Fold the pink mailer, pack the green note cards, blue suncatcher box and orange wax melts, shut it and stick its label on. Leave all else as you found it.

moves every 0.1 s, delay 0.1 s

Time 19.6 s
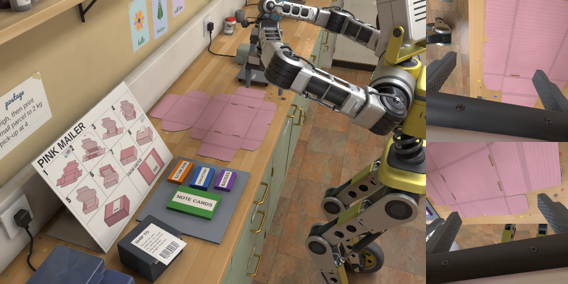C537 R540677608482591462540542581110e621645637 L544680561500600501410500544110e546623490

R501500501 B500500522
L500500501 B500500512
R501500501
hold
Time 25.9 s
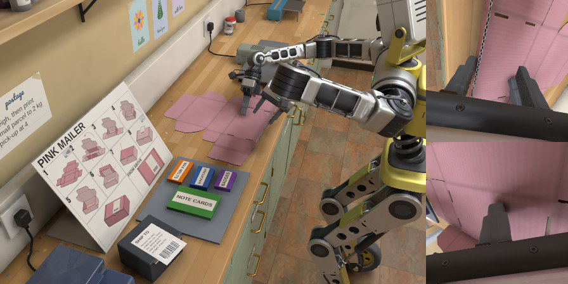C537 R528714577475578443521562575000e611669630 L543699550459590517417456535058e548624476

L476517509498500495500
L478521508
L484524506
L489524504
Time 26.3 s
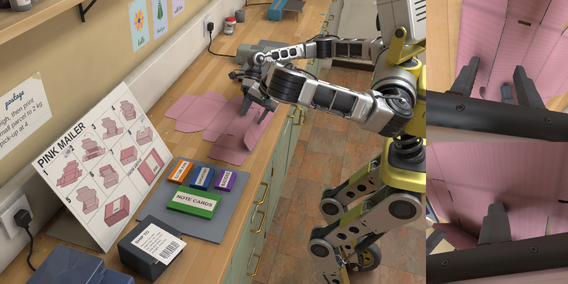C537 R528714577474578443521562575000e611669630 L533704554466593514414463536050e546629479

L494521502
L494521501
hold
L496519500
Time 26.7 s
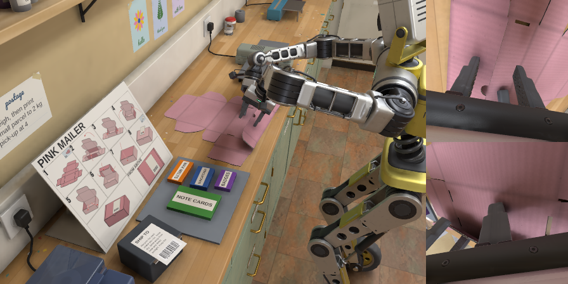C537 R528714577474578443521562575000e611669630 L531707555466593515414463536050e546631480

hold
hold
hold
hold
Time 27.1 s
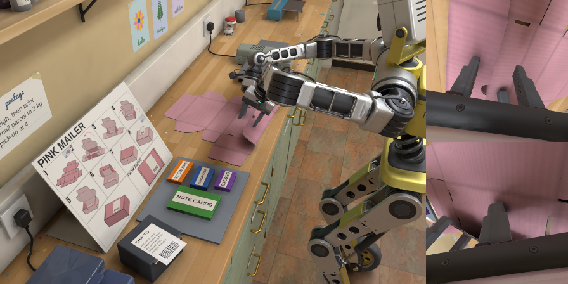C537 R528714577474578443521562575000e611669630 L531707556466593515414463536049e546631480

hold
hold
hold
hold
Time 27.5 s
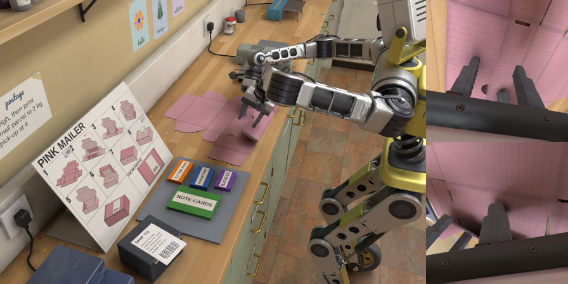C537 R528714577474578443521562575000e611669630 L531708556466593515415463536049e546632480

hold
hold
hold
hold
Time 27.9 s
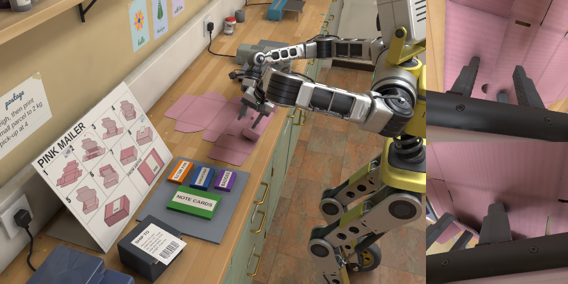C537 R528714577474578443521562575000e611669630 L530709556465593515415462536049e546632481

hold
hold
hold
hold
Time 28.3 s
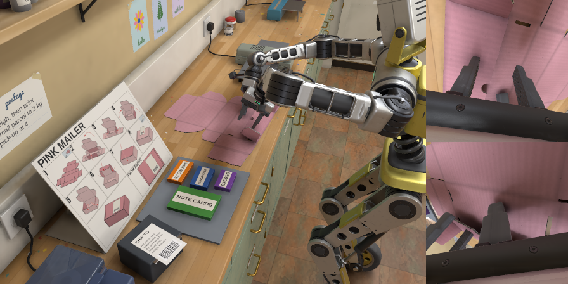C537 R528714577474578443521562575000e611669630 L530709556465593515415462536049e546632481

hold
hold
hold
hold
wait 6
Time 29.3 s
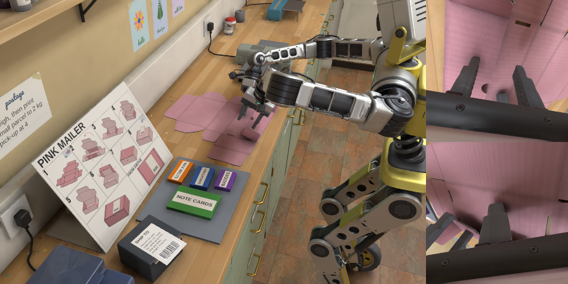C537 R528714577474578443521562575000e611669630 L530709556465593515415462536049e546632481

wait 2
L501509498
L503502498
L506493496
L511483496499500498500
L515474494498500496500
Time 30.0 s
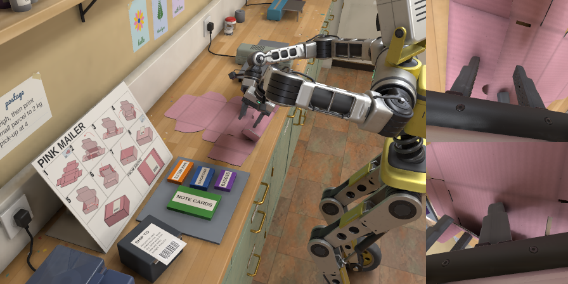C537 R528714577475578443521562575000e611669630 L532707555466593515414463536050e546631480

L520470483497500493500
L523471471496500491483
L524480461497500492500e508487464
L525489455497500493460
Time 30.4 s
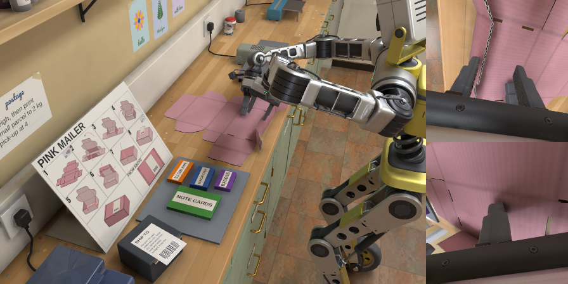C537 R528714577475578443521562575000e611669630 L541694546475596510411473537033e549623468

L524497452497500494500
L522501455498500495500
L514502471
hold
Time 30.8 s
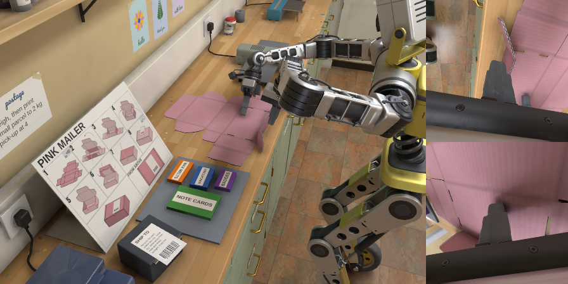C537 R528714577475578443521562575000e611669630 L550693529482598508410480538000e552624454

hold
hold
hold
hold
L499502500
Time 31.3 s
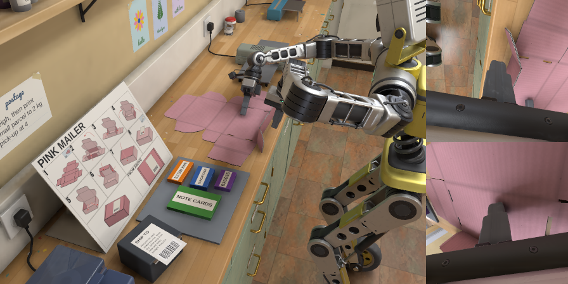C537 R528714577475578443521562575000e611669630 L551693526482598507409481538000e552624452

hold
hold
hold
L493523503503502506500
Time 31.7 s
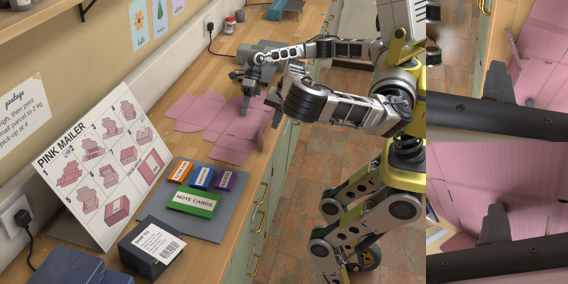C537 R528714577475578443521562575000e611669630 L551693526482598507409481538000e552624452

L488544505505503512500
L487548501503503509500e491520505
L486540496e494518501
L479526494e498512495
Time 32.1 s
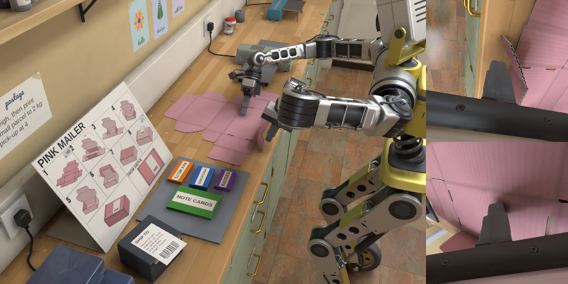C537 R528714577475578443521562575000e611669630 L545711526472595512414469540000e549632453

L472514494501500500520e501508492
L473504498500500498500
L479499501498500496540
L485496507496500493526
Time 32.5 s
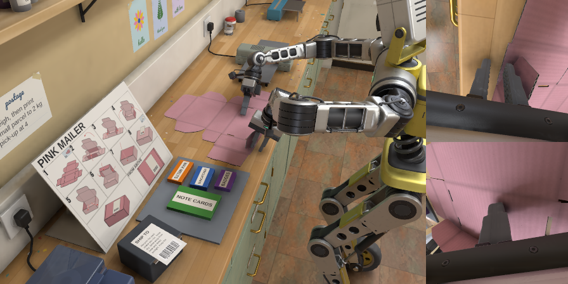C537 R528714577475578443521562575000e611669630 L536714525474596512413471540034e549634451

L491495513495500489516
L498495522494500487500
L505495528494500486500
L511498531495500489500
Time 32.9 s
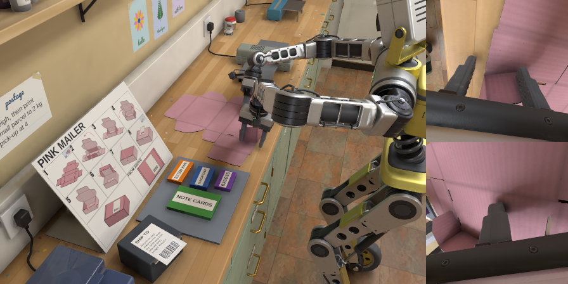C537 R528714577475578443521562575000e611669630 L534712533493600503409492542059e546634464

L514501530497500492493
L515503523
L513502513500500499476
L510501505500500500500
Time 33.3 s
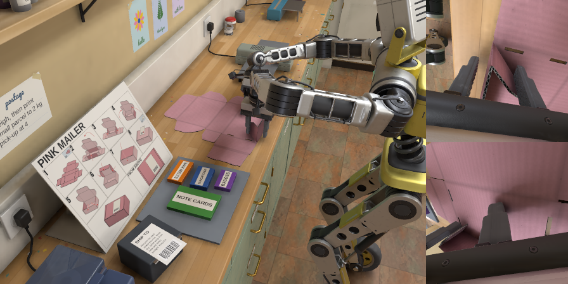C537 R528714577475578443521562575000e611669630 L539712543500600500409500542037e545635474

L506500500
L503500499
hold
hold
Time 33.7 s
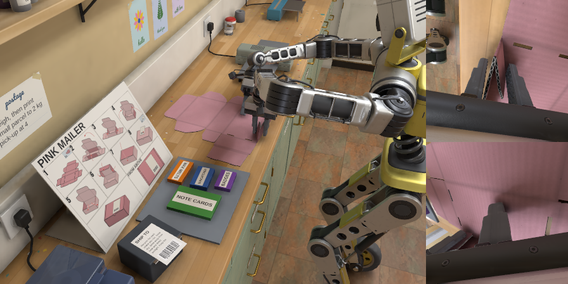C537 R528714577475578443521562575000e611669630 L542712543500600500409500542028e545635474

L500501500500500500472
hold
hold
hold
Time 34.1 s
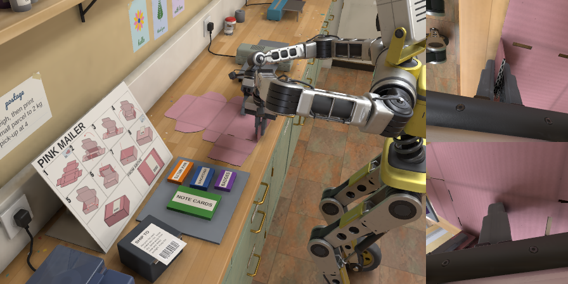C537 R529714577475578442521562575000e611669630 L542712543500600501409499541009e545635474

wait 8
L498498500499500499513
L496492500499501499516e501495501
L494474500500502500500e504485497
L492458499500505500513
L484457499500515500500
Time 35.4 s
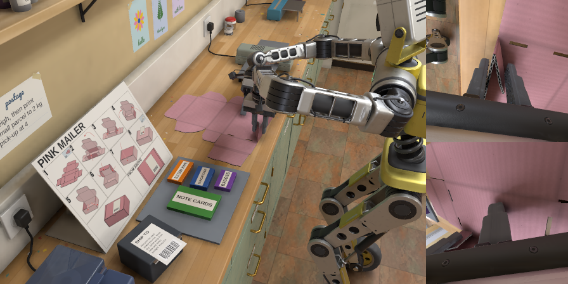C537 R529714577475578442521562575000e611669630 L540705543500600500410500544037e546630473

L474468500500525500514
L467483501500531500500
L465495502500534499515
L465501502500536500500
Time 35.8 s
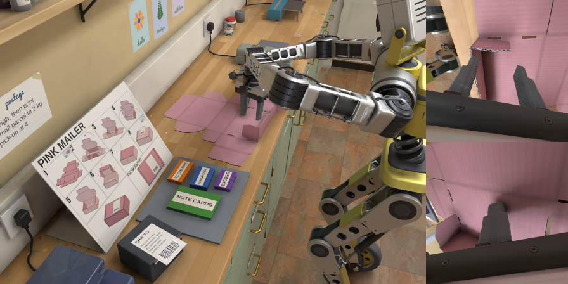C537 R529714577475578442521562575000e611669630 L529693543500600500432500574065e546630474

L465503502500536500514
L465504502500536500500
L466506502500536500511e499507516
L468511503502536500500e499510515
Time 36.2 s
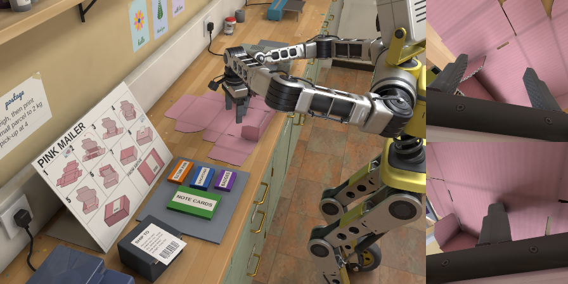C537 R529714577475578442521562575000e611669630 L516694544501600500472500596081e545634478

L471518503503535500508
L476532503504535500500
L481539504505533500500
L489528503504521500500
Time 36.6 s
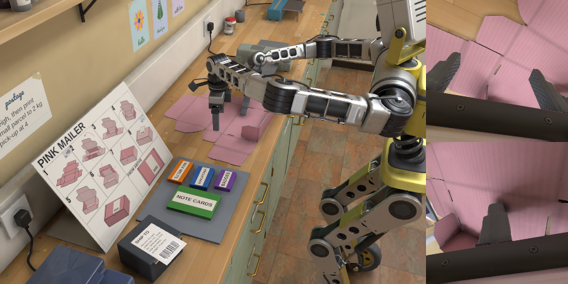C537 R529714577475578442521562575000e611669630 L503704545503600504530495595100e544644486

L496510501
hold
hold
L500509501
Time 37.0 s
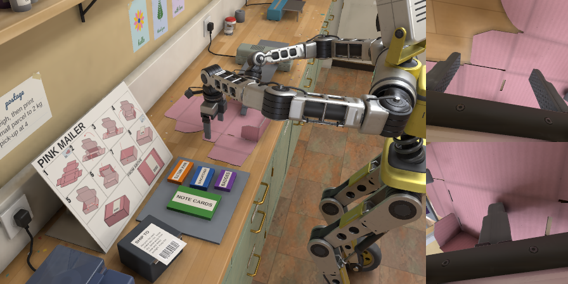C537 R529714577475578442521562575000e611669630 L501708545503600506542493591100e544646486

L500517502
L501520502
L500516502
L501509503
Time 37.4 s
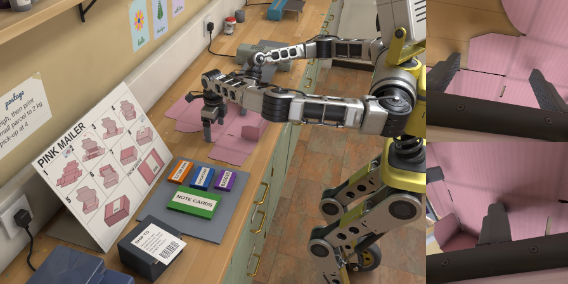C537 R529714577475578442521562575000e611669630 L501714546503600506542493591100e544649487

L502503506
L503503508
L504503509
L503502507
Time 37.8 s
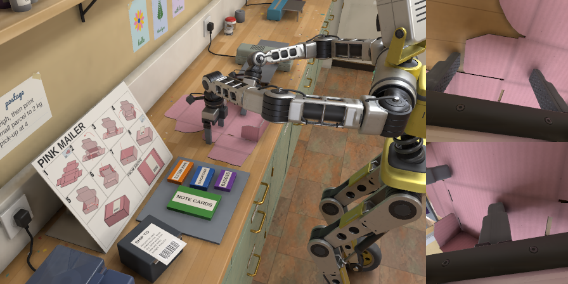C537 R529714577475578443521562575000e611669630 L502715548502600505541495591100e544649489

L503500506
L503497505502501499500
L503492506503501498500
L503486508506501497500
